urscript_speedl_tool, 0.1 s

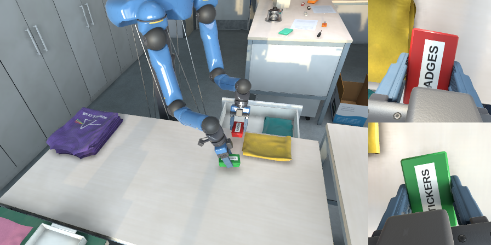R 140 853 761, 37 93 -4, -11 0 -99, 57. L 216 842 963, -12 93 -36, -95 0 31, 58. Base. Camera 1713, -5 63 78, 100 8 0

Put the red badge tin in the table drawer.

speedl(in_tool([0.013, -0.016, 0.005, -0.10, -0.01, 0.27]), a=5) # right
rq_move(117) # right
speedl(in_tool([-0.137, -0.088, -0.073, 0.00, 0.00, 0.00]), a=5) # left
rq_move(112) # left
set_base([0.000, 0.000, 0.00])
